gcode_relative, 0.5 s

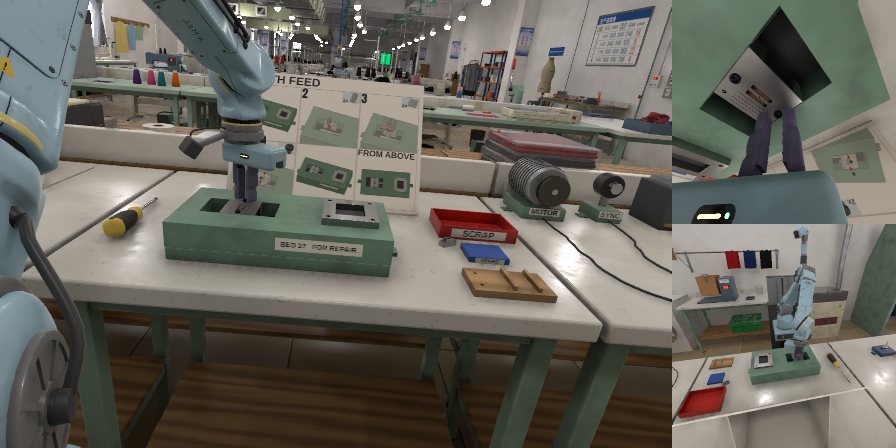R 621 -13 79, 0 -1 -100, 49 87 0, 15. Base. Camera -56 -173 298, 93 -1 -36, 3 -100 8

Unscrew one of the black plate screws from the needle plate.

G91 G1 X2.3 Y-7.1 Z0.1 A-0.1 B-0.2 C-64.3 S14.6
